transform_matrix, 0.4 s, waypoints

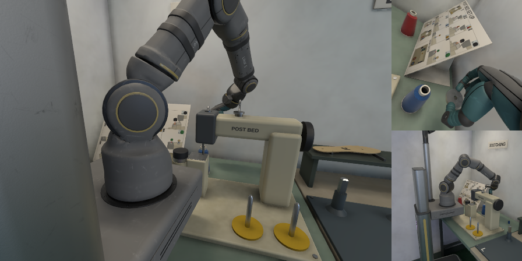R 463 -54 183, -7 4 -100, 45 89 0, 16, tips 14 18 91, 15 55 92, 5 38 53. Base. Camera -214 -215 367, 91 32 -27, 34 -94 2
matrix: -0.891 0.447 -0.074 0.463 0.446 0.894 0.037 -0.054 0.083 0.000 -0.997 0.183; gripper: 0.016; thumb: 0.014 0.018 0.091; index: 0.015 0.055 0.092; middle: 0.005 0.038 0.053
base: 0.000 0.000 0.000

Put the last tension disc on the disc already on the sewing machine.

matrix: -0.732 0.678 -0.064 0.373 0.675 0.735 0.062 -0.128 0.089 0.002 -0.996 0.321; gripper: 0.000; thumb: 0.014 0.021 0.089; index: 0.016 0.048 0.089
